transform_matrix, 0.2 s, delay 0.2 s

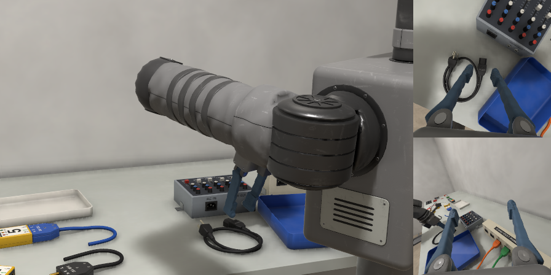R 405 -527 1138, 91 42 -7, 41 -91 -2, 124. L 477 -177 902, 34 -5 -94, -13 -99 1, 46. Camera -427 1001 1446, 63 -73 -25, -76 -66 2
right matrix: 0.072 0.415 0.907 0.405 0.010 -0.910 0.415 -0.527 0.997 -0.021 -0.070 1.138; gripper: 0.124
left matrix: 0.930 -0.133 0.343 0.477 -0.123 -0.991 -0.051 -0.177 0.346 0.005 -0.938 0.902; gripper: 0.046

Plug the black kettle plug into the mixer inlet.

left matrix: 0.936 -0.084 0.343 0.468 -0.080 -0.996 -0.027 -0.177 0.344 -0.002 -0.939 0.897
